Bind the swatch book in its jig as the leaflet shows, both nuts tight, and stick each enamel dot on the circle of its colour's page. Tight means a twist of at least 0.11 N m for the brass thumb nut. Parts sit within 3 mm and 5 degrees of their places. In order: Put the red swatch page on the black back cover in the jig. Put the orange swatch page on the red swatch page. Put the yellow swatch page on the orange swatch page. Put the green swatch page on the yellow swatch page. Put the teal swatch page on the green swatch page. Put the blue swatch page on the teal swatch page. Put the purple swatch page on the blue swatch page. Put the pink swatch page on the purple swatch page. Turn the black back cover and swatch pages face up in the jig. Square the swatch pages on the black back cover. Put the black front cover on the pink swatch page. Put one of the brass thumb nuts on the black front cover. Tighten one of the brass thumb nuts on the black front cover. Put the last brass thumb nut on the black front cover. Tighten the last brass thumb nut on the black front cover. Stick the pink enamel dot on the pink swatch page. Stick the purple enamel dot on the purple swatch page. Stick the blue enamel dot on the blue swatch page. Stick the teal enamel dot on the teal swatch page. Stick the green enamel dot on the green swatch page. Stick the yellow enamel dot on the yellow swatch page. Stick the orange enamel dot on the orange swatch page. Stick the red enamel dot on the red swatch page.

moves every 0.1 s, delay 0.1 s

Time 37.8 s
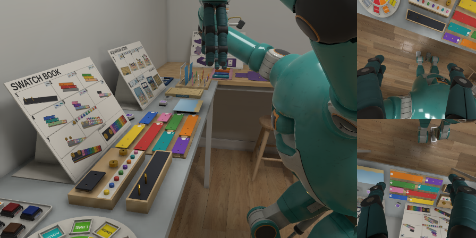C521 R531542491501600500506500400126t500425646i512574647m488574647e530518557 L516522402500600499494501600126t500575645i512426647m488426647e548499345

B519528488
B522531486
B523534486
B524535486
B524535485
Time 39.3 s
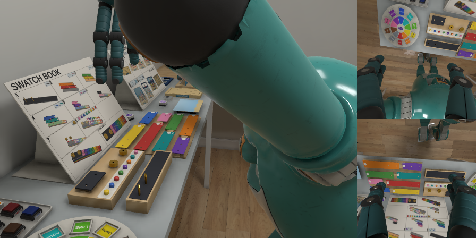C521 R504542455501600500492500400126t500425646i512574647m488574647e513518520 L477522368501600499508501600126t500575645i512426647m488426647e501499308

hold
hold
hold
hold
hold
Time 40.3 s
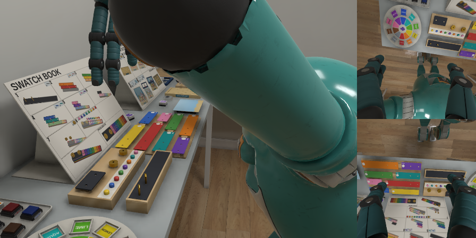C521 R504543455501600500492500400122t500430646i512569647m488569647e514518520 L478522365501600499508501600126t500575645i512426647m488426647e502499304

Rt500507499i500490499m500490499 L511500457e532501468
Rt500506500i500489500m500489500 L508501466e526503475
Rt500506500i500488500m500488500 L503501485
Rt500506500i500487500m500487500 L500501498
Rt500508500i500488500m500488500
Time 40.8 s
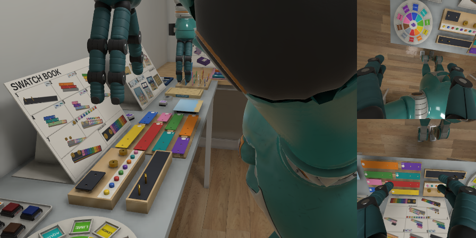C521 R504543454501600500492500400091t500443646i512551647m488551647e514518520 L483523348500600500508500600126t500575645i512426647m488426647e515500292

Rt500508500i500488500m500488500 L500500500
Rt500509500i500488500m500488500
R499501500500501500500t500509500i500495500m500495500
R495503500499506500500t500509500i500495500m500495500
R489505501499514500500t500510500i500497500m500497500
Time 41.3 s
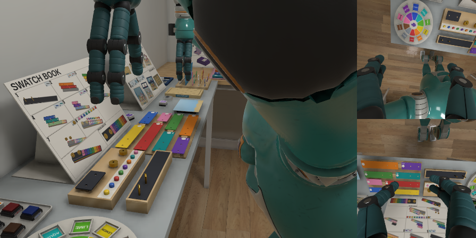C521 R504544454501600500491500400062t500455646i512534647m488534647e514518520 L482523348501600500508500600126t500575645i512426647m488426647e515500292

R483508503498522499500t500501500i500499500m500499500
R478512505498529499500t500509499i500491499m500491499e500510505
R473517508498536499500t500505500i500498500m500498500e499514505
R469520511499540499500e501514507
R468523515500543499500t500502500e503512507
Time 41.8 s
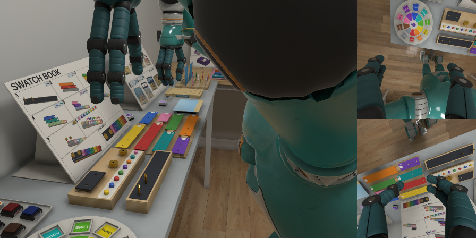C521 R494549456502600496447498415045t500466645i512528646m488528646e514522522 L482523348501600500508500600126t500575645i512426647m488426647e515500292

R469525517500544499500e503513507
R470527520501544500500i500501500m500501500e504513507
R474526520502540500500e504513507
R478525521502536500500
R482521519502531500500
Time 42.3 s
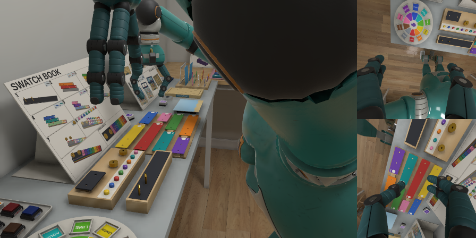C521 R477564466501600497402501480045t500468645i512530647m488530647e515530526 L482523348501600500508500600126t500575645i512426647m488426647e515500292

R487517515502523501500
R492511510502515501500
R497505504501507500500
R499501501
R500500500
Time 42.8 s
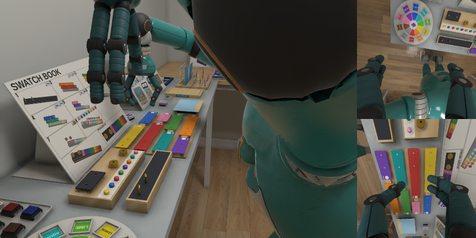C521 R471572473500600500402500519045t500468645i512530647m488530647e517532528 L482523348501600500508500600126t500575645i512426647m488426647e515500292

hold
hold
R500509500
R500519500
R499529500
R499535500
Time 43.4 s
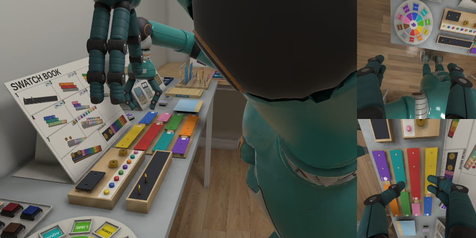C521 R471576473500600500402500518045t500468645i512530647m488530647e517534528 L482523348501600500508500600126t500575645i512426647m488426647e515500292

R500531500
R500520500
R500510500
hold
hold
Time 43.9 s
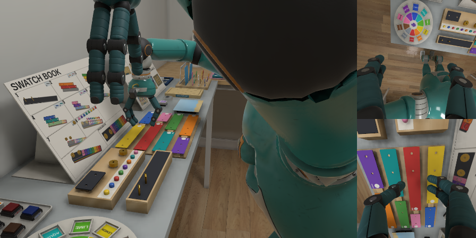C521 R470589473500600500402500518045t500468645i512530647m488530647e518539530 L482523348501600500508500600126t500575645i512426647m488426647e515500292

hold
R503502502
R506505504
R506505504
R505506503
R503511502
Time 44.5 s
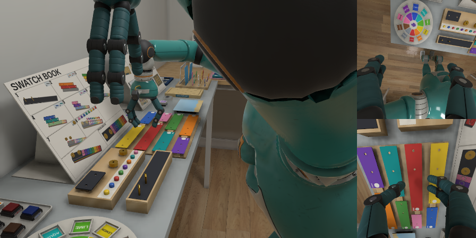C521 R472591474500600500402500518045t500468645i512530647m488530647e520539531 L482523348501600500508500600126t500575645i512426647m488426647e515500292

R501517501
R500523500
R500526500
R500521500
R500513500
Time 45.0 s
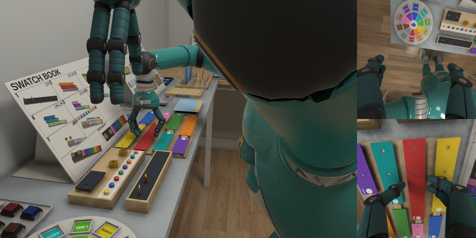C521 R473601474501600500402501518045t500468645i512530647m488530647e521543532 L482523348501600500508500600126t500575645i512426647m488426647e515500292

R500507500
hold
hold
R500502500500500500500t500504500i500496500m500496500
hold
Ri500495500m500495500
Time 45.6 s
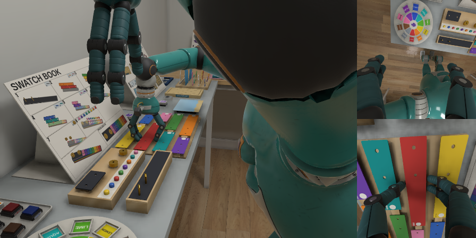C521 R473604474500600500402500518044t500468645i512530646m488530646e521544532 L482523348501600500508500600126t500575645i512426647m488426647e515500292

Rt500505500
Rt500505499i500497499m500497499
Rt500517495i500488497m500488497
R499501501t500527490i500481494m500481494
R499496501t500525491i500483495m500484495
R499489500t500520494i500485496m500486496
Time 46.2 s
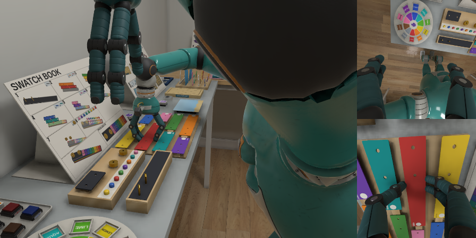C521 R473604474500600500402500518036t500471645i512525646m488525646e521544532 L482523348501600500508500600126t500575645i512426647m488426647e515500292

R500485500t500517495i500487497m500487497
R500485500
R500491500
hold
hold
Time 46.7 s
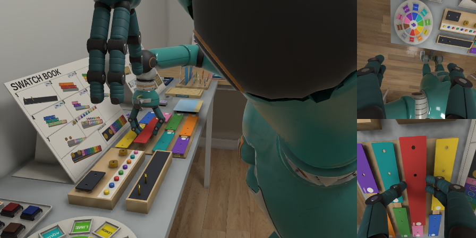C521 R473598475500600500402500518036t500472645i512525646m488525646e521542532 L482523348501600500508500600126t500575645i512426647m488426647e515500292

R500492499
R500484495
R500481483e486494492
R500482469t500516496m500487497e476495485
R499487458501500500500e468497478
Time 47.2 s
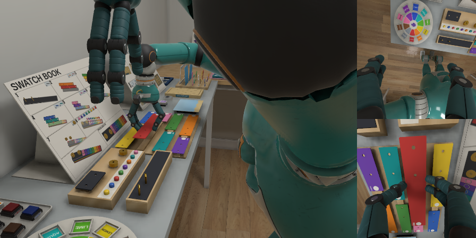C521 R473592471500600500402500518036t500472645i512525646m488525646e518540530 L482523348501600499508500600126t500575645i512426647m488426647e515500292

R498493453
R498495451
R498496450t500515496i500489497m500489497
R498496450
R498496451t500514496
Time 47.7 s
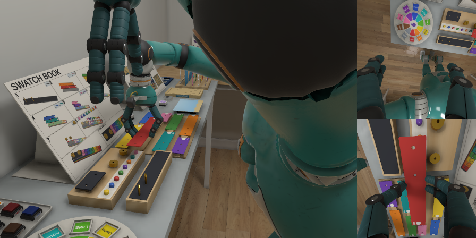C521 R473588446500600501402500518037t500471645i512525646m488525646e500540514 L482523348501600499508500600126t500575645i512426647m488426647e515500292

R498496451i500490497m500490497
R499496451500500500500
R499496454e481495458
R499497459500500500500e486493463
R499498470
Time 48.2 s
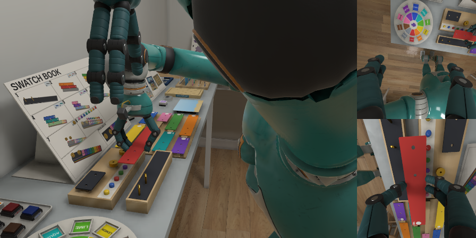C521 R473586421500600501402500518037t500471645i512525646m488525646e487539490 L482523348501600499508501600126t500575645i512426647m488426647e515500292

R499498481
R500499491
hold
hold
hold
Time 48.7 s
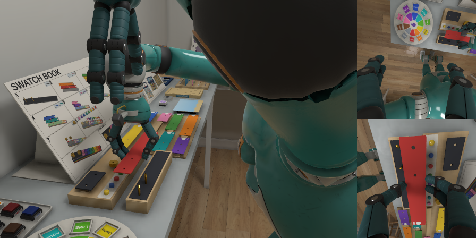C521 R473585409500600501402500518037t500471645i512525646m488525646e484538481 L482523348501600500508500600126t500575645i512426647m488426647e515500292

R505501498
R512503495501500501500
R518507493501500502500
R520510492501500502500
R513512494
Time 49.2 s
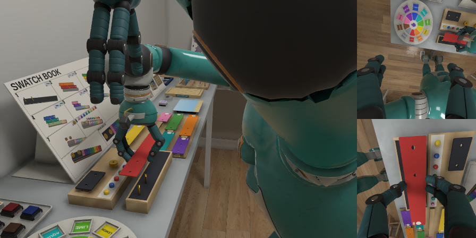C521 R478586408498600502402498519037t500471645i512525646m488525646e484538480 L482523348501600500508500600126t500575645i512426647m488426647e515500292

R505512497
R501510499
R500507500
R500505500
R500503500
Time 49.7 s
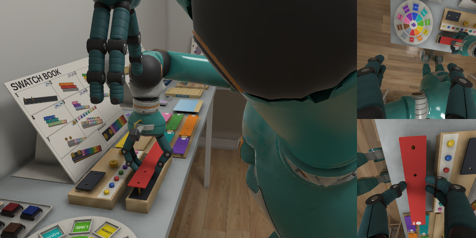C521 R481592406498600503402497518037t500471645i512525646m488525646e483541478 L482523348501600500508500600126t500575645i512426647m488426647e515500292

hold
hold
R500501500500501500500
hold
R501501500
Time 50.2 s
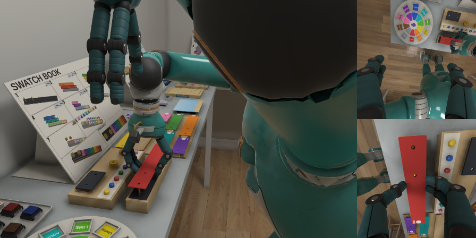C521 R481593406498600502402497519037t500471645i512525646m488525646e483542479 L482523348501600500508500600126t500575645i512426647m488426647e515500292

hold
hold
Ri500489497m500489496
hold
R499502500500500499500
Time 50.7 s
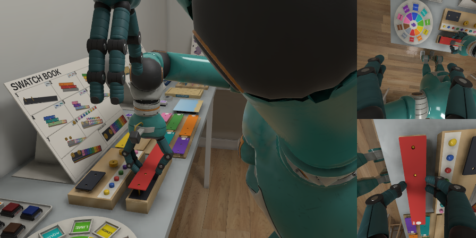C521 R482593406498600503402497519037t500471645i512525646m488525646e483542479 L482523348501600500508500600126t500575645i512426647m488426647e515500292

R499503500500500497500t500515496i500488497m500488497
R499504500t500516496
R500503500
R500502500
hold
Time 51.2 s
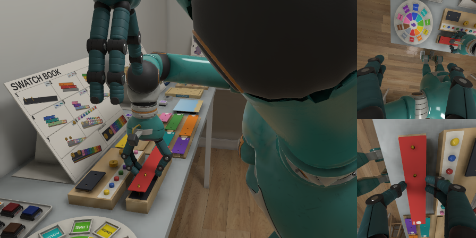C521 R481594406500600503402500519037t500472645i512525646m488525646e483543479 L482523348501600500508500600126t500575645i512426647m488426647e515500292

hold
hold
R500505500t500514496i500489497
R500509500
R500508500
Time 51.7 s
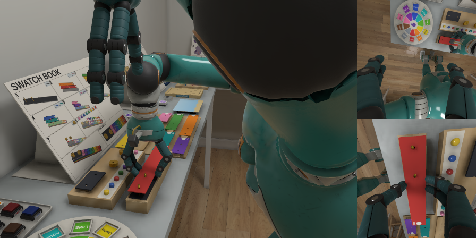C521 R481595406500600503402500519037t500471645i512525646m488525646e483544479 L482523348501600500508500600126t500575645i512426647m488426647e515500292

R500504500t500511497i500492498m500492498
Rt500504499i500497499m500497499
Rt500499500i500501500m500501500
Rt500498500i500502500m500502500
Rt500498500i500502500m500502500
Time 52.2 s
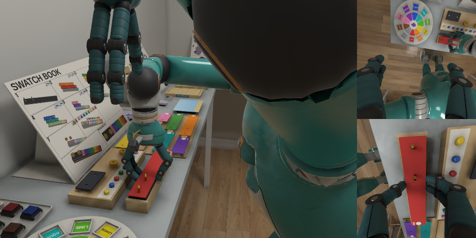C521 R482598406500600503402500519039t500470645i512526646m488526646e483545479 L482523348501600500508500600126t500575645i512426647m488426647e515500292

hold
R500499500t500499500i500501500
R500492500t500501500i500502500m500502500
R501483502t500500501i500502500
R504477511t500500501
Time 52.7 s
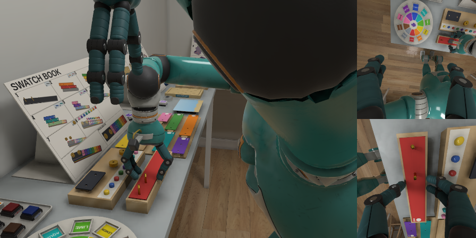C521 R482597406500600503402500519043t500468645i512528646m488528646e483544479 L482523348501600500508500600126t500575645i512426647m488426647e515500292

R507477522t500499500
R511488536
R514500545500499500500e517498544
R515505549e523500551
R515506549
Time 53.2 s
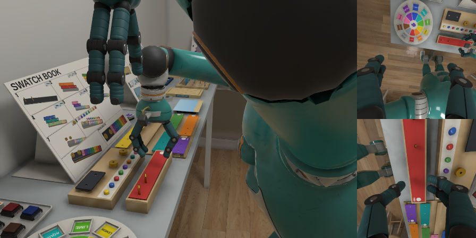C521 R485588418500600502402500519045t500468646i512530646m488530646e488540493 L482523348501600500508500600126t500575645i512426647m488426647e515501292

R515506549500500499500
R516506549
R515505549500500500500
R515506549
R516506550500500500500
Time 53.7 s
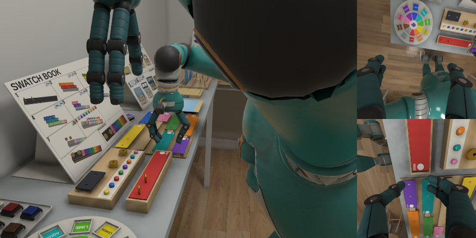C521 R493591449500600501402500518045t500468646i512530646m488530646e506540521 L482523348501600500508500600126t500575645i512426647m488426647e515500292

R516505549
R516505549
R515505548
R515506549499500500500
R515506549
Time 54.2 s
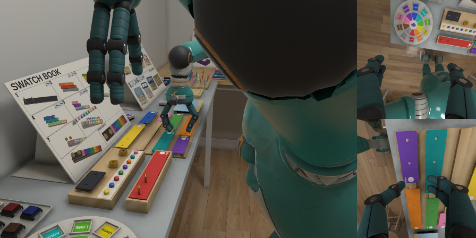C521 R501595476500600501402500518045t500468646i512530646m488530646e541533539 L482523348501600500508500600126t500575645i512426647m488426647e515500292

R515505547e558474494
R514504543e547481491
R509502531e532487492
R506502520
R503501509
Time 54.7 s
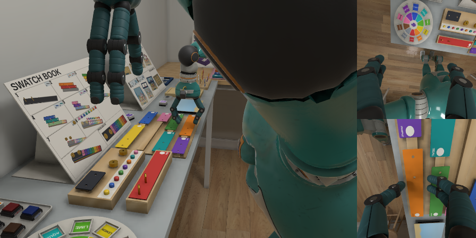C521 R508597500499600500402500518045t500468646i512530646m488530646e570520538 L482523348501600500508500600126t500575645i512426647m488426647e515500292

R501500503
hold
hold
R501508500
R502516500
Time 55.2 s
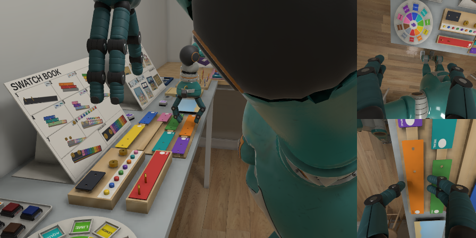C521 R509598502499600500402499518045t500468646i512530646m488530646e572519537 L482523348501600500508500600126t500575645i512426647m488426647e515500292

R502516500
R501512500
R500507500
hold
Ri500501501m500501501
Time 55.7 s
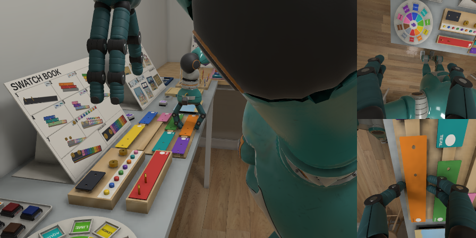C521 R510604502499600500402499518044t500468646i512530646m488529646e571519537 L482523348501600500508500600126t500575645i512426647m488426647e515500292

R501502500500500499500t500504500i500497501m500497501
Rt500505500i500496501m500496501
Rt500505500
Rt500505499i500496499m500495499
Rt500513496i500489497m500489497
Rt500518494i500486496m500486496
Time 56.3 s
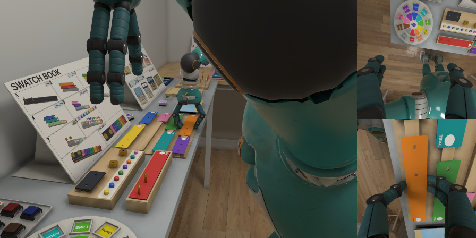C521 R509604502499600501402499519040t500471646i512528647m488528647e571519537 L482523348501600500508500600126t500575645i512426647m488426647e515500292

R500501500
R500496500i500487497m500486497
R500489500t500517494
R500485500t500517495m500487497
R500486500t500516495
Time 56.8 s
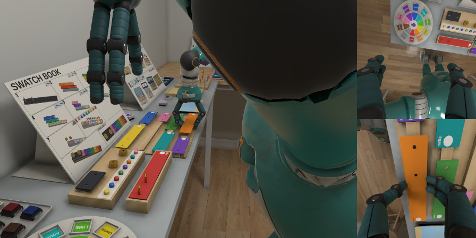C521 R510601502500600500402500518036t500473645i512527646m488527646e571519537 L482523348501600500508500600126t500575645i512426647m488426647e515500292

R500491500
hold
hold
hold
R500492498m500488497
R499484494
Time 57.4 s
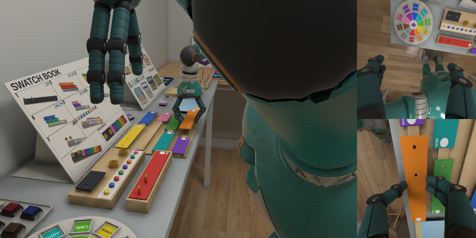C521 R510598502500600500402500518036t500473645i512527646m488527646e573519537 L482523348501600500508500600126t500575645i512426647m488426647e515500292

R494482481
R489485467
R486491458
R484496453
R484498452e431529501
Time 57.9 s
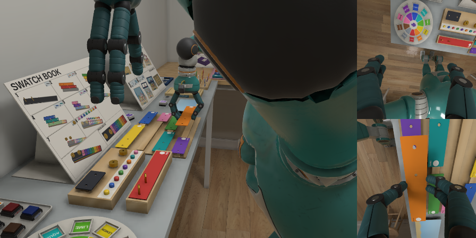C521 R506590489500600501402500518036t500473645i512527646m488527646e560524540 L482523348501600499508500600126t500575645i512426647m488426647e515500292

R484498451e428525491
R484498451e429522482
R485499451500500500500e431519472
R485499451e436514465
R484498450
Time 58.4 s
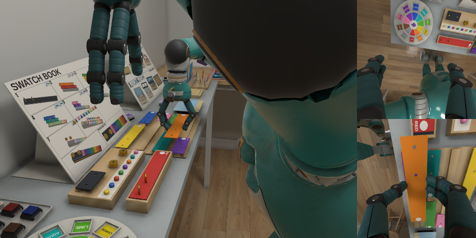C521 R498589462500600501402500518036t500473645i512527646m488527646e522537532 L482523348501600499508501600126t500575645i512426647m488426647e515500292

R484498451
R484498451
R485498452
R485498452
R485498451
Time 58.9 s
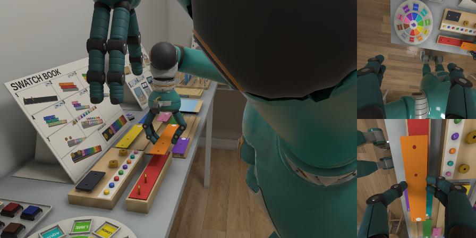C521 R490588435501600501402500519036t500473645i512527646m488527646e495541507 L482523348501600499508501600126t500575645i512426647m488426647e515500292

R485498451
R486499455
R487502461500500500500
R492507475
R497512489
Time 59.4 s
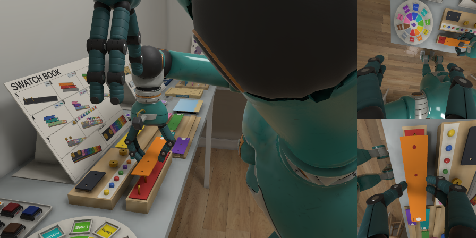C521 R483588409501600502402501518036t500473645i512527646m488527646e484541481 L482523348501600499508500600126t500575645i512426647m488426647e515500292

R499511498
R500508500
R500505500
R500503500
hold
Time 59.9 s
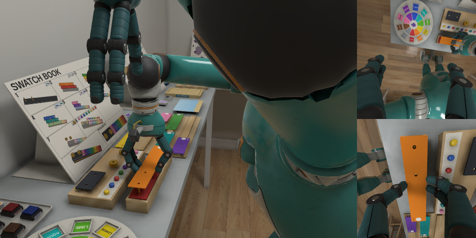C521 R482592406501600501402500518036t500473645i512527646m488527646e483544479 L482523348501600500508500600126t500575645i512426647m488426647e515500292

hold
R500500500
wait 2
R500501500500499500500
hold
R500501500500499500500
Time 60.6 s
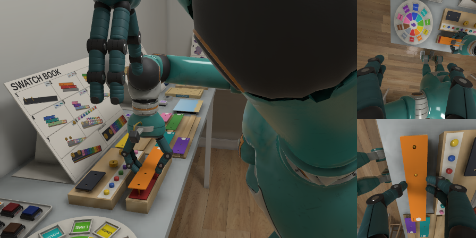C521 R482593406501600501402500518036t500473645i512527646m488527646e483545479 L482523348501600500508500600126t500575645i512426647m488426647e515500292

hold
hold
hold
R500501500501500500500
R500503500501501500500e500496499
R500504499e500497499
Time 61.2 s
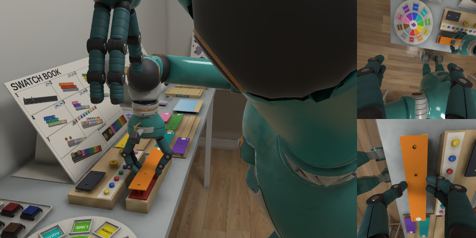C521 R482594406501600502401500517036t500473645i512527646m488527646e483545479 L482523348501600500508500600126t500575645i512426647m488426647e515500292

R500503500e500501500
hold
hold
hold
R500505500
R500509500
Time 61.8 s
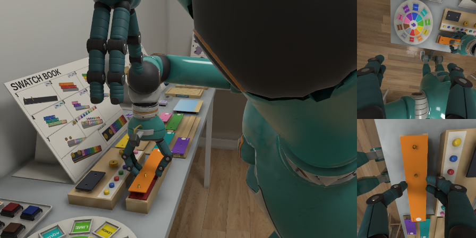C521 R482595406501600502402500518036t500473645i512527646m488527646e483544479 L482523348501600500508500600126t500575645i512426647m488426647e515500292

R500507500
R500504500t500511497i500491498m500490498
Rt500504499i500497499m500497499
Rt500499500i500501500m500501500
Rt500498500i500502500m500502500
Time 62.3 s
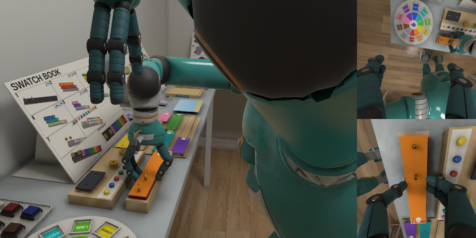C521 R482598406500600502402500518037t500472645i512527646m488527646e483546479 L482523348501600500508500600126t500575645i512426647m488426647e515500292

Rt500498500i500502500m500502500
hold
R500499500
R500492500m500501500
R499483501t500499500i500501500
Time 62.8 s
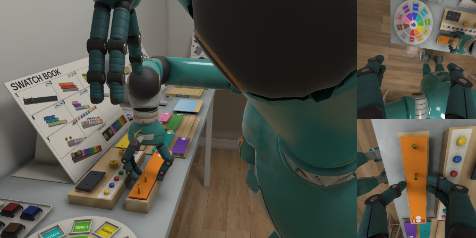C521 R482598406501600502402500518042t500470645i512529646m488529647e483546479 L482523348501600500508500600126t500575645i512426647m488426647e515500292

R497477510
R494477522
R490488536
R488501545
R486507549500501500500
